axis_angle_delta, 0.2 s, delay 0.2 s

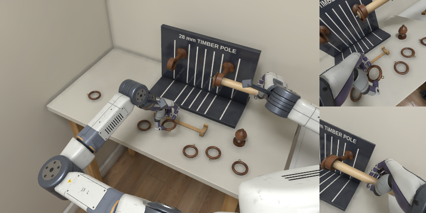R 673 101 186, 38 28 -88, 92 -9 37, 22, tips 14 28 124, 22 65 125, 4 65 125, -13 64 121, -27 64 109. L 509 372 73, -13 -23 -96, -95 32 5, 31, tips 15 -15 110, 16 -78 109, 6 -45 64, -10 -43 56, -22 -42 51. Base. Camera -138 130 866, 65 28 -71, 38 -93 -2

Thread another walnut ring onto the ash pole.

right position: 0.0 0.0 0.0; gripper: 0.7; thumb: 0.1 2.9 -1.1; index: -0.1 -1.4 -0.5; middle: 0.0 -0.8 -0.3; ring: 0.1 -0.5 -0.2; little: 0.0 -0.1 0.0
left position: 2.7 -1.8 4.6; rotation: -0.70 0.50 0.51 33.2; gripper: 1.6; thumb: 0.0 -1.0 -0.2; index: 0.1 0.9 -0.2; middle: 0.0 0.0 0.0; ring: 0.0 0.0 -0.1; little: 0.0 0.0 0.0
base: 0.0 0.0 0.0
